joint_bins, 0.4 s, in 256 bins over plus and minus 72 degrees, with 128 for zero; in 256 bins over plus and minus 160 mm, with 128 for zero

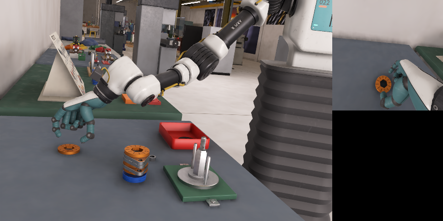R joints 23 35 53 -5 -61 95, 462 -659 33, 30 -4 -95, -13 -99 0, 39, tips 15 10 114, 15 84 116, 6 44 75, -10 40 66, -21 39 60. Torso joints 414. Base. Camera 1173 -292 333, -95 -17 -25, -20 97 11

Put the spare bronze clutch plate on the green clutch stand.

131 126 119 125 135 129 104 128 128 128 128 128 128 128 128 128 128 128 128 128 128 128 128 128 128 128
